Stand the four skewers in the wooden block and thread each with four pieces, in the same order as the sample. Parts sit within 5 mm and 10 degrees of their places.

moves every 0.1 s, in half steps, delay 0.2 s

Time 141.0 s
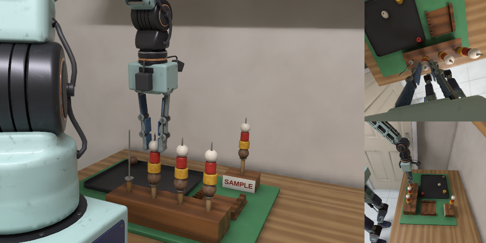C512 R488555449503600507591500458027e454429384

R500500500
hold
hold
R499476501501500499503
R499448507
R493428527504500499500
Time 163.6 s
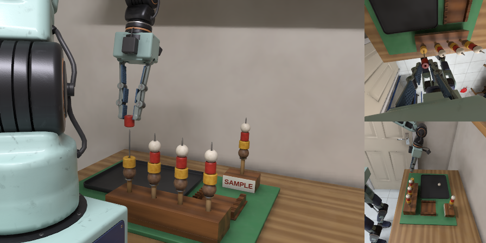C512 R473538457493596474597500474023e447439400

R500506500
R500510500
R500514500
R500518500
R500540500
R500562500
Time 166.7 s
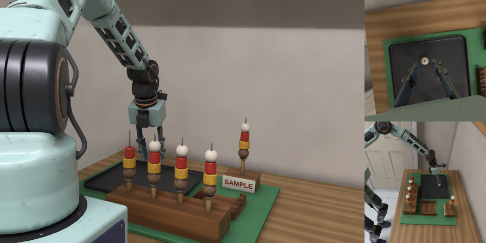C512 R482586517508595531597500475040e450470427

R501510507
R500504503501500499500
hold
hold
hold
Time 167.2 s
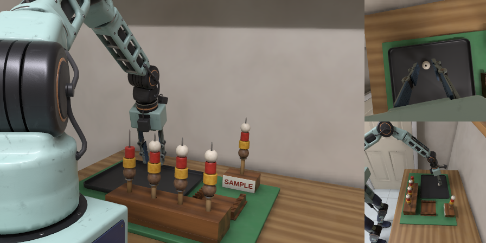C512 R483588519508594532597500474040e450472428

hold
R500514500
R500530500
R500538500
R500532500
R499520499
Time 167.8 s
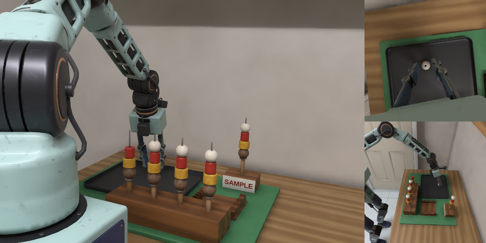C512 R483594519508594532597500474040e451475430

R499512499
hold
hold
R500500500500500500485
hold
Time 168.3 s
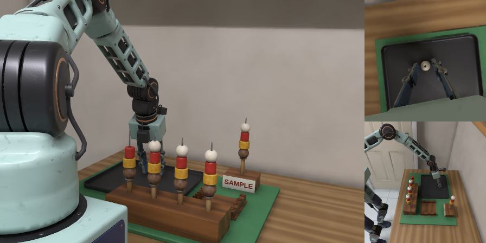C512 R482596518508594532597500474040e451477431

hold
hold
R500498500500500500497
hold
hold
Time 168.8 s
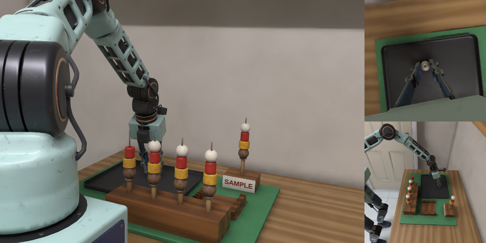C512 R482596518508594532597500475027e451477431

hold
R500478500
R500450497
R499418479
R493400456e479416450
R489398432
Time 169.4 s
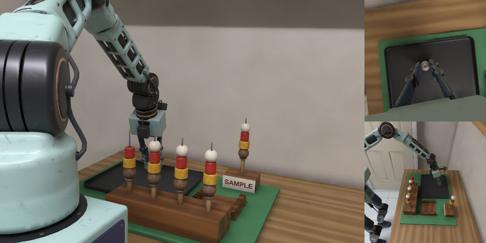C512 R482588518508594532597500474027e450469427

R487410412
R486418399
R484424392
R484430390
R484432387
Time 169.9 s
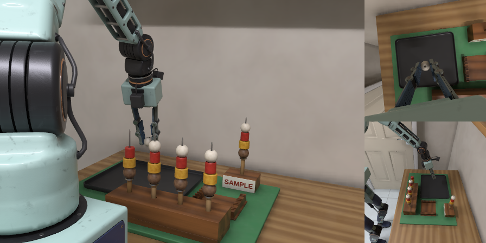C512 R479563496508594533597500475027e446443404

R484436390
R483438391
R487452409
R491466431
R493480453
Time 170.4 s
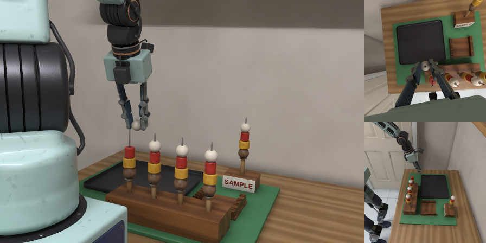C512 R474545466508594533597501475027e448425373

R495490469
R499498482
R500502489
R499502496
hold
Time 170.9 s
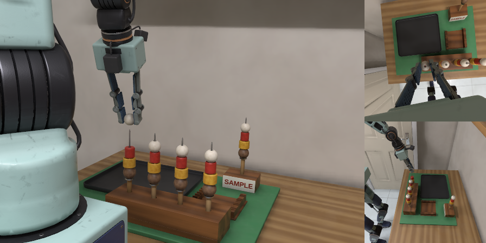C512 R473541456508594532597500475027e453423364

hold
R500500500
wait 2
R500506500
R500510500
R500514500
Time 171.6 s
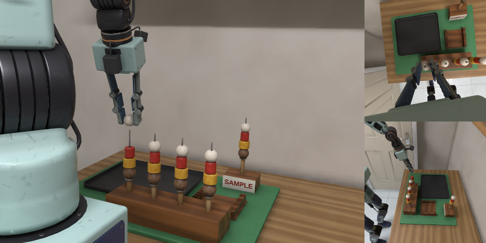C512 R473541455508594532597500475027e452423364

R500518500
R500528500e483506522
R500538500e480508531
R500542500
R501540499
